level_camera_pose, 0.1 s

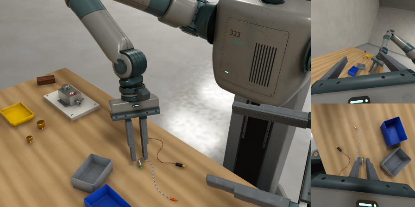R -45 606 646, 8 95 -30, -96 0 -28, 22. L 119 335 386, -88 7 46, 40 -41 82, 128. Camera 647, 0 56 83, 100 0 0
R489652412508595470404500472022 L530584346412507546540459582128

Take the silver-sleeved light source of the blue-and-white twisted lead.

R489653412510595470405500470022
